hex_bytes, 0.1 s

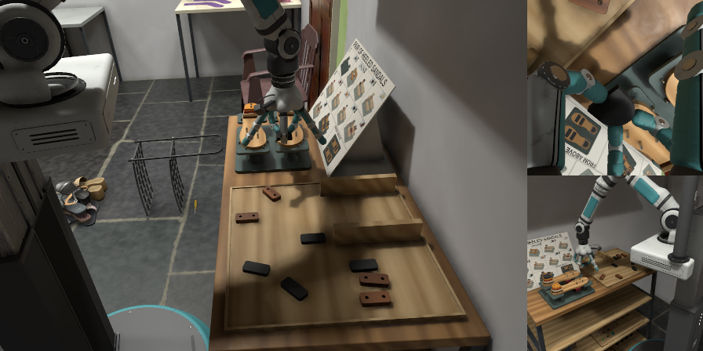R 33 520 942, 0 100 0, 4 0 100, 36, tips 0 -26 133, 101 -33 139, 15 21 132, -15 21 132, -101 -33 140. Base. Camera 1442, -2 56 83, 100 4 0

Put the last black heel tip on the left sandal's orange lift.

88692B7D3800800800DC8800800800800800800800800800800800800800800800800800800
